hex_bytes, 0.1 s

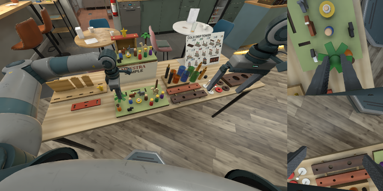R 396 359 309, 0 100 0, -99 0 11, 128. L -156 499 378, 0 100 -1, 16 -1 -99, 25. Base. Camera 639, 0 80 60, 100 0 0

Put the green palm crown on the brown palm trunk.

8037FB8008008008000009207877CB7FD80982BFFF800800800
